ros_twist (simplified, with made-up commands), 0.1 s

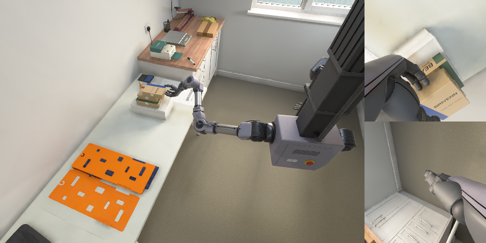R 544 -159 169, 74 66 13, 28 -14 -95, 29, tips 55 104 74, 30 143 97, 5 153 102, -20 145 98, -44 122 85. L 404 833 260, 15 99 1, 0 -1 100, 56, tips 15 -11 124, 24 -82 126, 5 -82 125, -14 -82 122, -36 -83 110. Base. Camera -715 498 1259, 63 13 -76, 16 -99 -4

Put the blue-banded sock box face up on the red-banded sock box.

right_twist: {linear: {x: 0.000, y: 0.000, z: 0.000}, angular: {x: 0.00, y: 0.00, z: 0.00}}
right_gripper: {position: 0.029}
right_thumb: {thumb_x: 0.000, thumb_y: 0.000, thumb_z: 0.000}
right_index: {index_x: 0.000, index_y: 0.000, index_z: 0.000}
right_middle: {middle_x: 0.000, middle_y: 0.000, middle_z: 0.000}
right_ring: {ring_x: 0.000, ring_y: 0.000, ring_z: 0.000}
right_little: {little_x: 0.000, little_y: 0.000, little_z: 0.000}
left_twist: {linear: {x: 0.001, y: 0.022, z: -0.001}, angular: {x: 0.00, y: 0.00, z: 0.00}}
left_gripper: {position: 0.056}
left_thumb: {thumb_x: 0.000, thumb_y: 0.000, thumb_z: 0.000}
left_index: {index_x: 0.000, index_y: 0.000, index_z: 0.000}
left_middle: {middle_x: 0.000, middle_y: 0.000, middle_z: 0.000}
left_ring: {ring_x: 0.000, ring_y: 0.000, ring_z: 0.000}
left_little: {little_x: 0.000, little_y: 0.000, little_z: 0.000}
cmd_vel: {linear: {x: 0.000, y: 0.000}, angular: {z: 0.00}}
